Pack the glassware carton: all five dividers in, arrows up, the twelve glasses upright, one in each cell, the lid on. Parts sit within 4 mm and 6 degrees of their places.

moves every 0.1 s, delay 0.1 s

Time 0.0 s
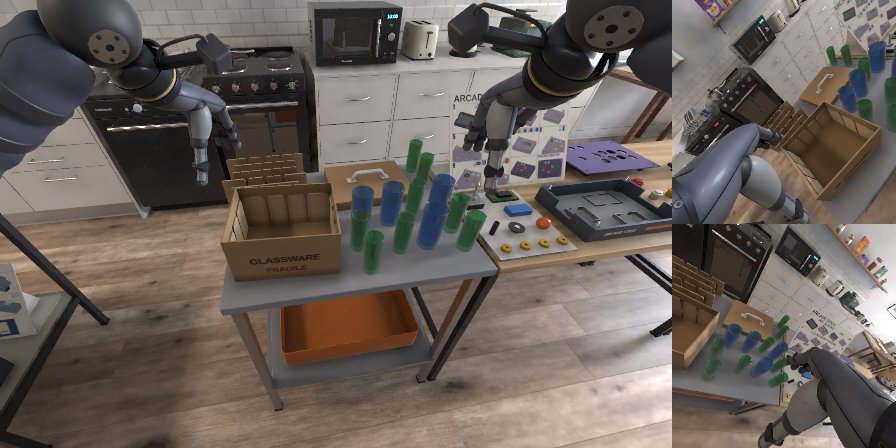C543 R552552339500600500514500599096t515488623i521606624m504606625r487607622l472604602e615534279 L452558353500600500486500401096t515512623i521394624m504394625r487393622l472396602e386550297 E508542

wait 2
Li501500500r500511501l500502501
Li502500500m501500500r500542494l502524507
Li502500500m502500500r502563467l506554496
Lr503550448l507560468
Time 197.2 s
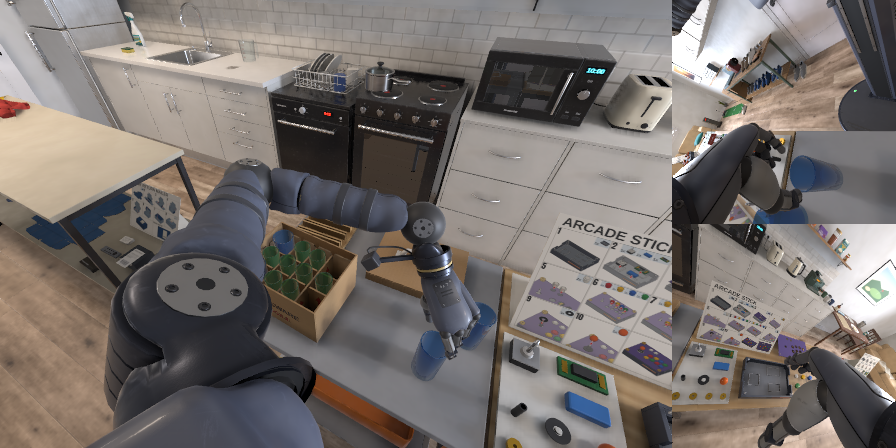C543 R613551242500600500581500559096t515488623i521606624m504606625r487607622l472604602e613537156 L549629312520598505475500597037t515489624i515418626m506457574r490460566l479461559e461574355 E554542

L499503500
hold
hold
hold
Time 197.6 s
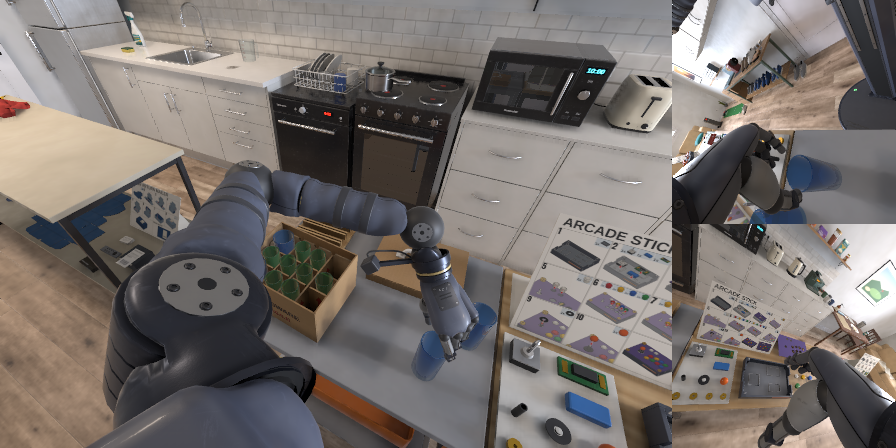C543 R613551242500600500581500559096t515488623i521606624m504606625r487607622l472604602e613537157 L549630312520598505475500597037t515489624i515418626m506457574r490460566l479461559e461574355 E554542

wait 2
L500508501t500503500i500496500
L500517501
L500521500
L500519500
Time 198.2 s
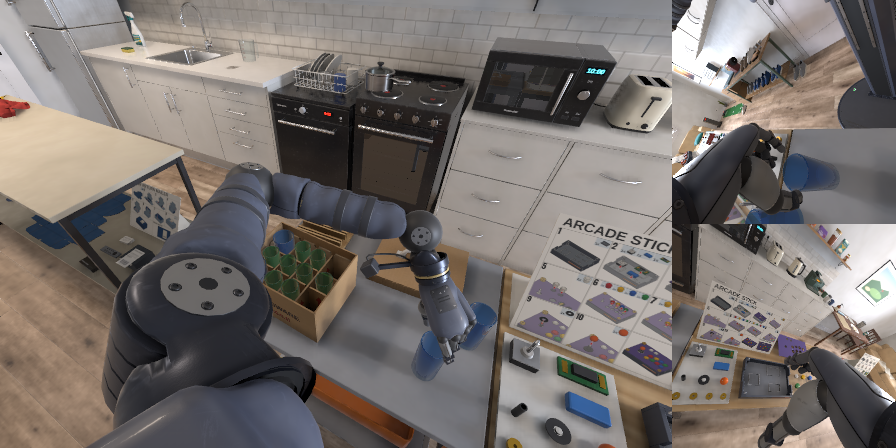C543 R613551242500600500581500559096t515488623i521606624m504606625r487607622l472604602e613537157 L548633313520598505474500597041t515491624i515415626m506457574r490460566l479461559e461575355 E554542

L500512500
L500506500
hold
hold
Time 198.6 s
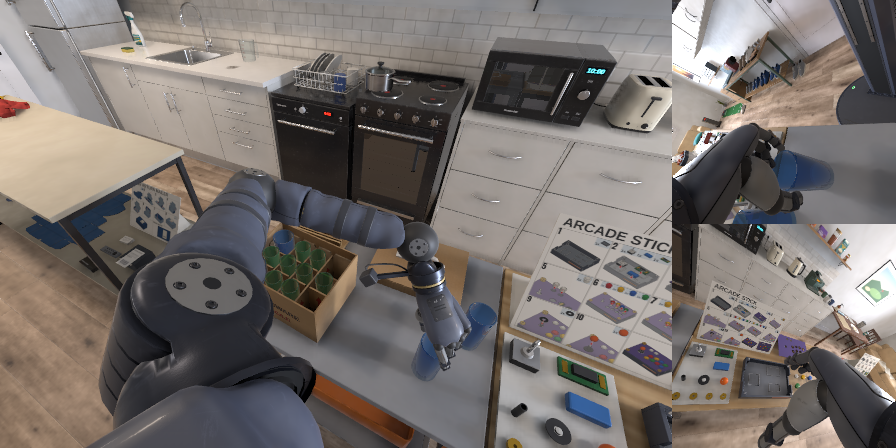C543 R613551242500600500581500559096t515488623i521606624m504606625r487607622l472604602e613537156 L549639312520598505475500597042t515492624i515414626m506457574r490460566l479461559e461578354 E554542

L500500500
hold
Lt501496500i500503500
Lt501495500i500504500
Lt500495500
Lt500496500i500504500
Li500504500
Lt500502500i500500499
Lt500495500i500505500m500500499
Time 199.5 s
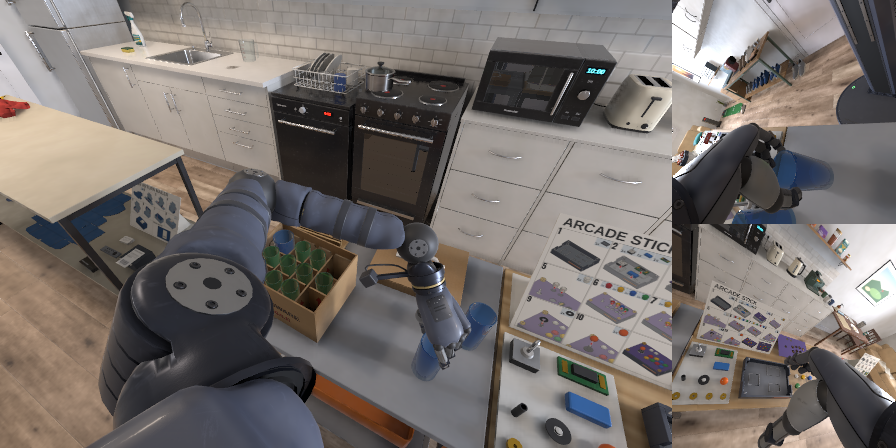C543 R613551242500600500581500559096t515488623i521606624m504606625r487607622l472604602e613537156 L549639312520598505475500597036t515488625i515418625m506457574r490460566l479461559e461578354 E554542

Lt500488499i501512499m500500497r500500497l501499498
L500498500t501482498i502517498
L500488500m500500497r500500497l501500497
L500476500t501481497i501518497m500500497r500500497l500500498
L500463500m500500497l500500498e499484504
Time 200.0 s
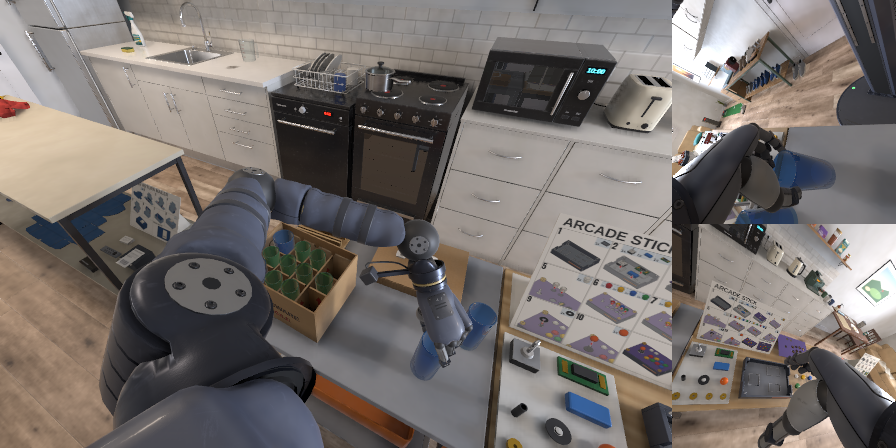C543 R613551242500600500581500559096t515488623i521606624m504606625r487607622l472604602e613537156 L549636312520598505475500597033t515486625i516420625m506457571r490460563l479461556e461577354 E554542

L500453499m500500497r500500497l500500498e498480505
L500448500t501482497m500500497l500499498
L498447501i502518497m500500497r500499497l500499498
L493449507
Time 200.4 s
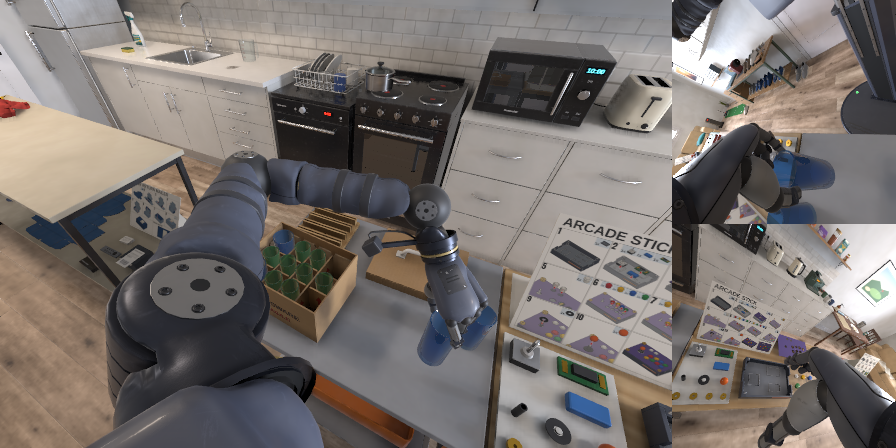C543 R613551242500600500581500559096t515488623i521606624m504606625r487607622l472604602e613537157 L549616313520598506475500597032t515486625i515420625m506456567r490460559l479460554e461570356 E554542

L487453514m500500497r500499498l500499498
L478464524
L471476532500501500500
L467488537m500499499r499499499l500499499
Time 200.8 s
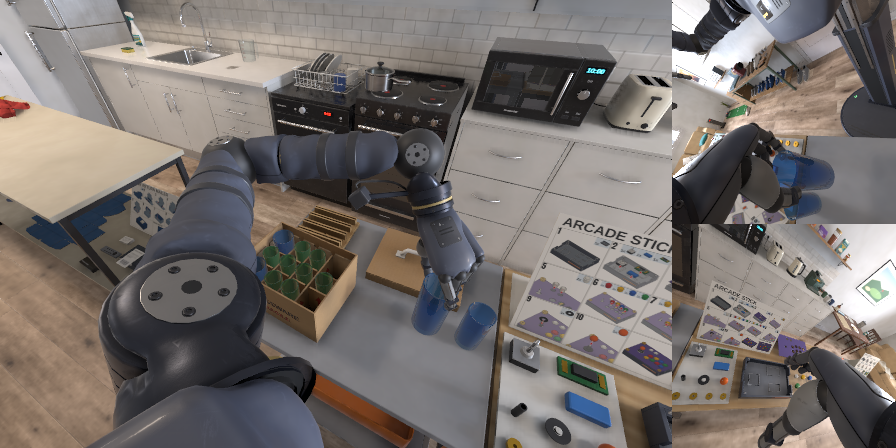C543 R613551242500600500581500559096t515488623i521606624m504606625r487607622l472604602e613537157 L541598320520598506475500597032t515486624i515420625m506456564r490459557l478459552e454563356 E554542

L465496538
L464499539
L465499538
L465500538
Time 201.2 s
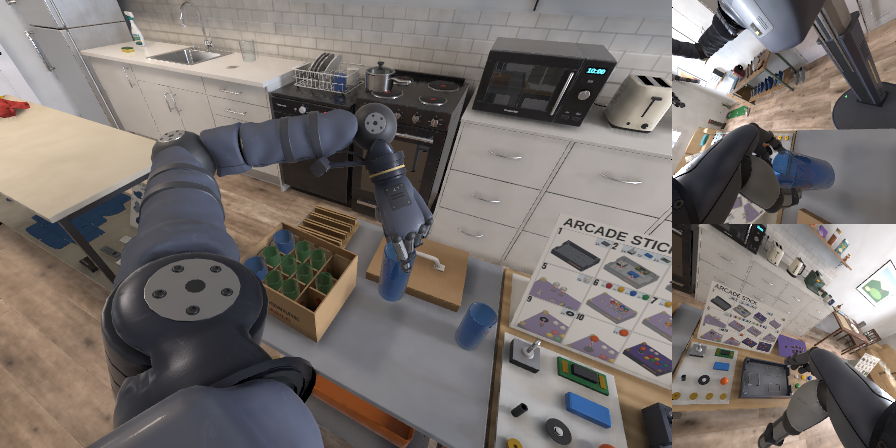C543 R613551242500600500581500559096t515488623i521606624m504606625r487607622l472604602e613537156 L526596337521598505475500597033t515486624i515421625m506455563r490458556l478458551e439559351 E554542

L465500539
L465500539
L466500537
L469500533
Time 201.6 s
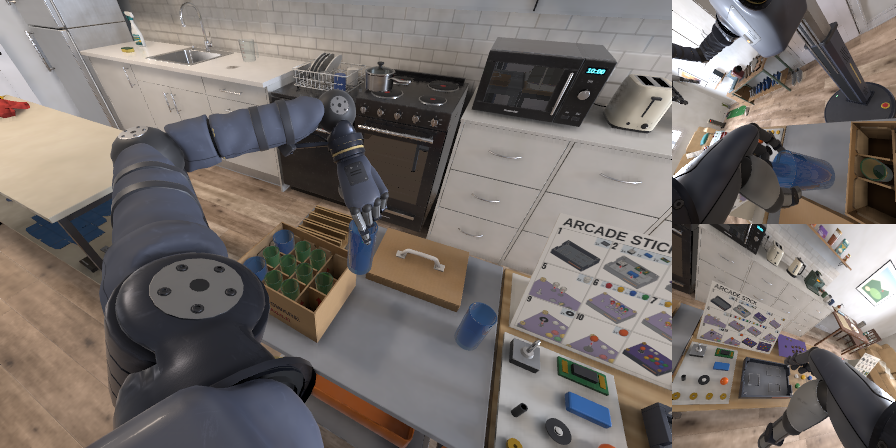C543 R613551242500600500581500559096t515488623i521606624m504606625r487607622l472604602e613537156 L511596354521598505475500597033t515486624i515421625m506455563r490458556l478458551e428555346 E554542

L473501529
L481507521
L488514513
L494516506
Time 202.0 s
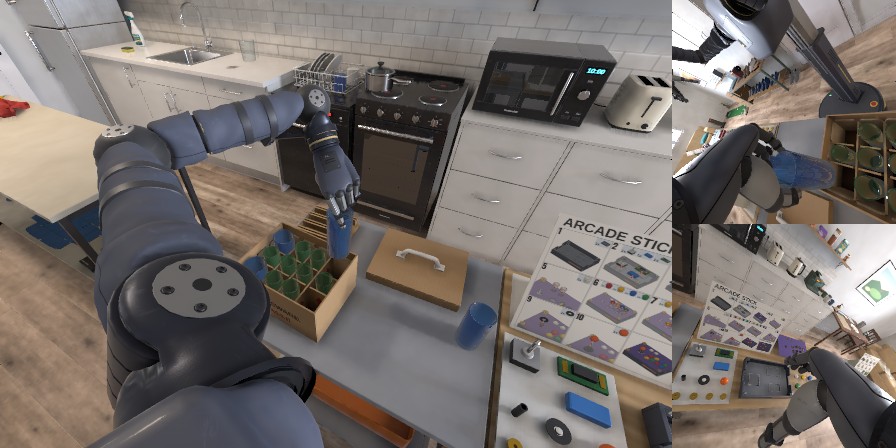C543 R613551242500600500581500559096t515488623i521606624m504606625r487607622l472604602e613537156 L501598365521598505475500597033t515486624i515421625m506455563r490458556l478458551e425553344 E554542

L499514502
L500510500
L500504499
L500501499
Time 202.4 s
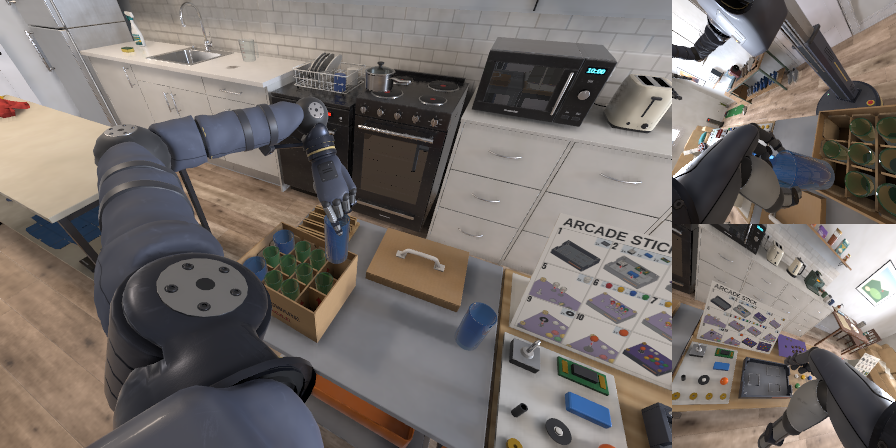C543 R613551242500600500581500559096t515488623i521606624m504606625r487607622l472604602e613537156 L499604366520598505475500597033t515486624i515421625m506455563r490458556l478458551e424553343 E554542

hold
hold
hold
L501508500
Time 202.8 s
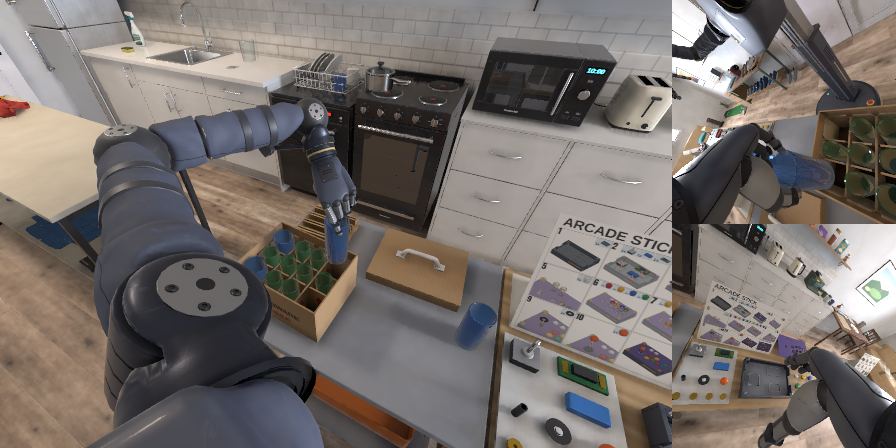C543 R613551242500600500581500559096t515488623i521606624m504606625r487607622l472604602e613537156 L500604366520598505475500597033t515486624i515421625m506455563r490458556l478458551e424553343 E554542

L501518500500501500500
L501524500
L500526500
L500528500
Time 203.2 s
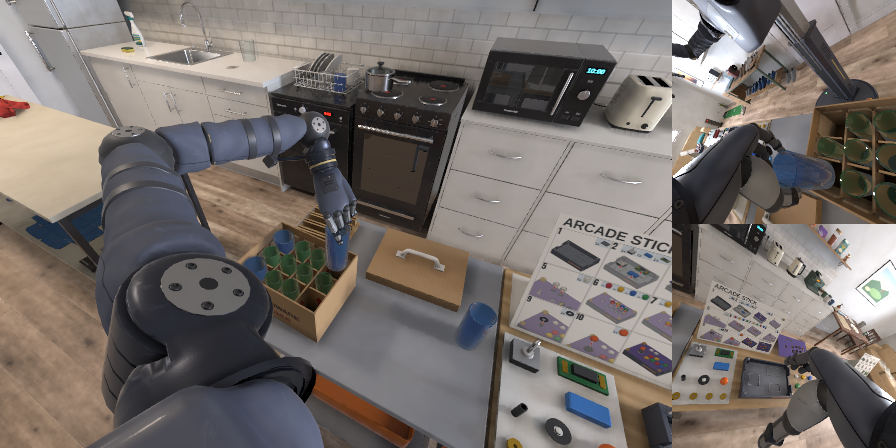C543 R613551242500600500581500559096t515488623i521606624m504606625r487607622l472604602e613537156 L500612366520598505476500597033t515486624i515421625m506455563r490458556l478458551e425554344 E554542

L500529500
L500530499
L500531499
L500528500
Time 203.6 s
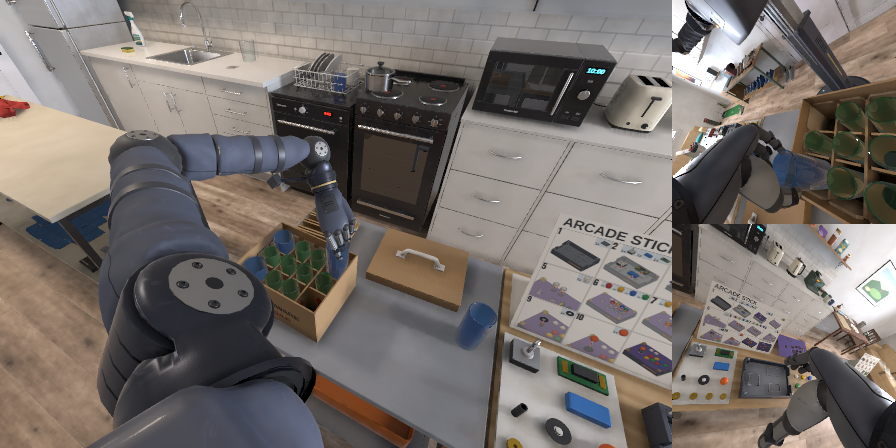C543 R613551242500600500581500559096t515488623i521606624m504606625r487607622l472604602e613537156 L500626366520598505476500597033t515486624i515421625m506455563r490458556l478458551e427556345 E554542

L499523500
L500519500
L500516499
L500510499
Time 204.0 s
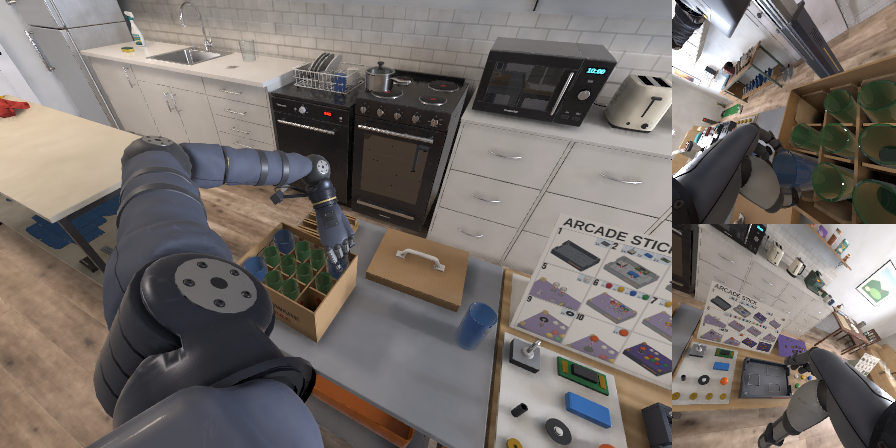C543 R613551242500600500581500559096t515488623i521606624m504606625r487607622l472604602e613537156 L500636366520598505476500597033t515486624i515421625m506455563r490458556l478458551e430559347 E554542

L500505500
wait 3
L500500500t500486498i501514498r500499500
Lt500495500i500505500
Lt500501500i500499500r500501500
Lt500502500i500498500r500501500
Lt500502500i500498500
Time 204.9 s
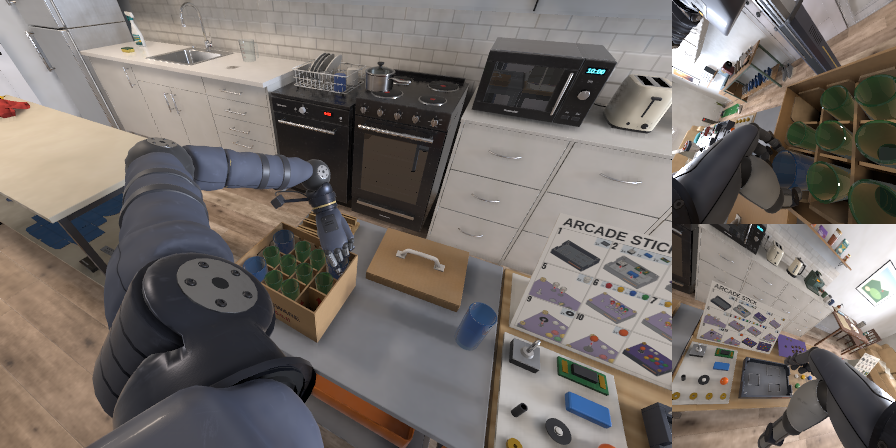C543 R613551242500600500581500559096t515488623i521606624m504606625r487607622l472604602e613537157 L500638366520598505476500597035t515488625i515419625m506455563r490458556l478458551e430560347 E554542

hold
L500498500t500501500i500499500
L500488499
L501476499500499500500m500501504r500501502l500501501
